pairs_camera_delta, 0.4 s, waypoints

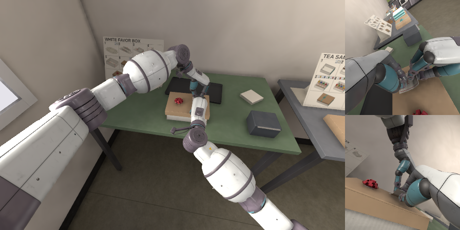R 136 -60 758, 19 -22 96, 22 -94 -26, 0, tips 22 55 152, 25 70 154, 9 56 79. L 139 -101 782, -1 68 73, -100 1 -2, 0, tips 21 -50 153, 30 -65 154, 6 -63 153. Base. Head 0 47. Camera 1384, 0 -68 -73

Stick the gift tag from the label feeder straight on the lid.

R: position x=+0 y=+0 z=+0 thumb thumb_x=+2 thumb_y=+10 thumb_z=-4 index index_x=+1 index_y=-10 index_z=-3 middle middle_x=+0 middle_y=+0 middle_z=+1 | L: position x=+0 y=+7 z=+9 rotation rx=+0.1 ry=+0.1 rz=-0.1 grip=+1 thumb thumb_x=+1 thumb_y=-2 thumb_z=+0 index index_x=+0 index_y=+3 index_z=-1 middle middle_x=+0 middle_y=+0 middle_z=+0 | base forward=+0 left=+0 turn_left=+0.0
